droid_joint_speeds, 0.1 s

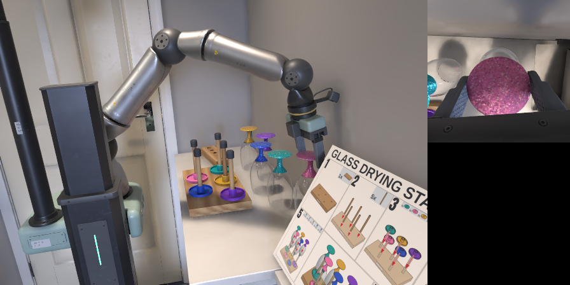R joints 97 38 -30 78 28 62 -48, -214 -579 202, 2 -20 -98, -99 -11 0, 71. Torso joints 481. Base. Camera -923 -211 489, 95 -15 -28, -18 -98 -8

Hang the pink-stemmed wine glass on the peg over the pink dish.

[0.01, -0.14, -0.06, -0.40, -0.12, 0.50, 0.17, 0.42, 0.000, 0.000, 0.000, 0.00]
